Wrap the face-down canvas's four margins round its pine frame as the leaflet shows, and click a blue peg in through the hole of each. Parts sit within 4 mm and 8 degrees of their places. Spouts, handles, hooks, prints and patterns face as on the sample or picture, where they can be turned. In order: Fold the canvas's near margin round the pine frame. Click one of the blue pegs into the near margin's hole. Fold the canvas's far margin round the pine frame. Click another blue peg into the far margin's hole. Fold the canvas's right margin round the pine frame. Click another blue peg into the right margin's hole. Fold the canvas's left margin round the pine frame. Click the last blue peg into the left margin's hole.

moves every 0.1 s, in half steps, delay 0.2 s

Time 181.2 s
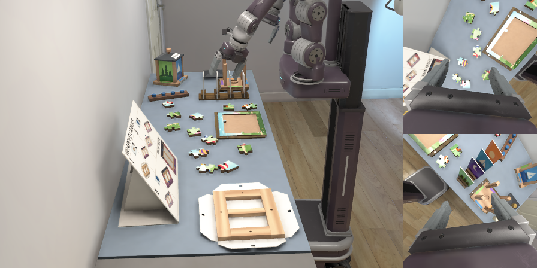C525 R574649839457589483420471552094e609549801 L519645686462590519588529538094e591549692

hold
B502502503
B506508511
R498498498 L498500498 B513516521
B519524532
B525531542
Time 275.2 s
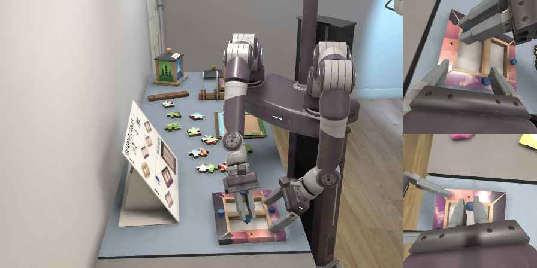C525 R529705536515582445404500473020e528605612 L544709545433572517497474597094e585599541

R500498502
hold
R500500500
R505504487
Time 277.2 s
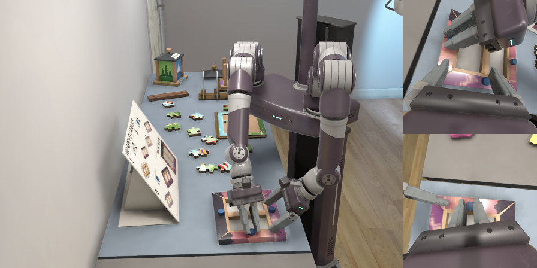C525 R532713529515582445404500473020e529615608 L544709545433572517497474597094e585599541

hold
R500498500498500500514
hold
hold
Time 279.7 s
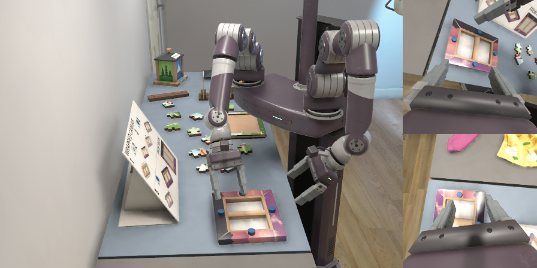C525 R517687539515582445404500473070e521591618 L561684544434573518497472596094e600576551

hold
hold
hold
hold
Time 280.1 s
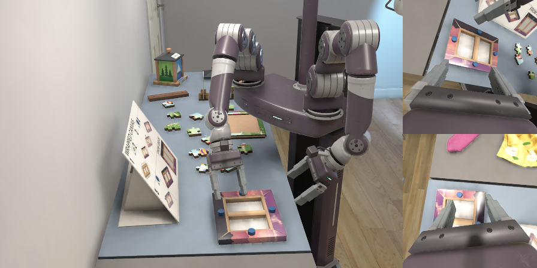C525 R517688539515582445404500473070e521591618 L561685544434573519497472596094e600576551

hold
hold
hold
hold
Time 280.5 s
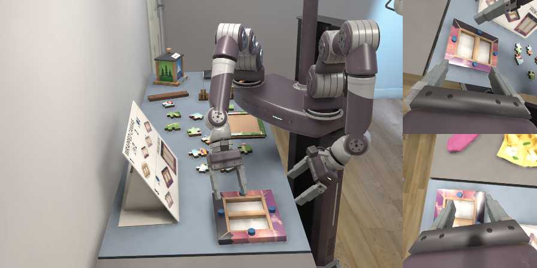C525 R517687539515582445404500473070e521591618 L561685544434573519497472596094e600576551

done
